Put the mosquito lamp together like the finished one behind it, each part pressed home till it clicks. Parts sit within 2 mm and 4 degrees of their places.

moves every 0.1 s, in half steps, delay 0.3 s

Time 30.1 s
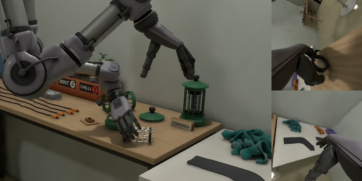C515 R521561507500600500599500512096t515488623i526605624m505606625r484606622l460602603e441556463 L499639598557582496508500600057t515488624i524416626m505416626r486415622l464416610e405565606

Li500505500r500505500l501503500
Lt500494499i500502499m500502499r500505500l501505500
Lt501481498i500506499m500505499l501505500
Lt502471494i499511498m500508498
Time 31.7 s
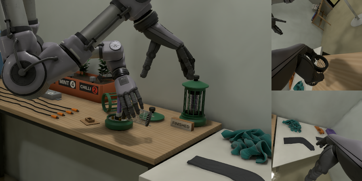C515 R521561507500600500599500512096t515488623i526605624m505606625r484606622l460602603e441556463 L498619602535593491493512599047t515484624i523423625m505421626r487424622l467427610e405564613

L500454518486484530500
L499456521486484530500
L499458521486484530500
L499458521486482530500
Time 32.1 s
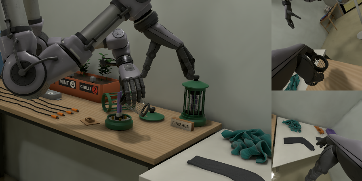C515 R521561507500600500599500512096t515488623i526605624m505606625r484606622l460602603e441556463 L496608606514598484476519595047t515484624i523423625m505421626r487424622l467427610e408563622

L497460521486482530500
L497460524484484530500
L497460526484484530500
L497462526485484528500
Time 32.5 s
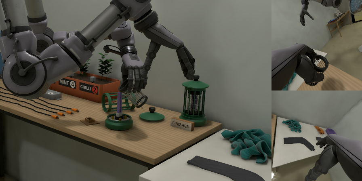C515 R521561507500600500599500512096t515488623i526605624m505606625r484606622l460602603e441556463 L495598610495596474459522589047t515484624i523423625m505421626r487424622l467427610e412560632

L494462528486482530500
L494462532486482530500
L494464537486484530500
L490470543486484530500
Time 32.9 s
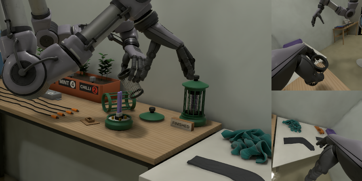C515 R521561507500600500599500512096t515488623i526605624m505606625r484606622l460602603e441556463 L494589615477589461444520580047t515484624i523423625m505421626r487424622l467427610e414555642

L488478547486484530500
L485490555486484530500
L483500560486482530500
L485514555487484527500
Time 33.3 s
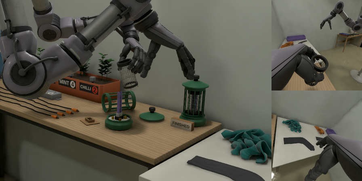C515 R521561507500600500599500512096t515488623i526605624m505606625r484606622l460602603e441556463 L492581623464578448430514570047t515484624i523423625m505421626r487424622l467427610e414549653

L487524545490488521500
L492526524495494512500
L496522509497498508500
L500512500
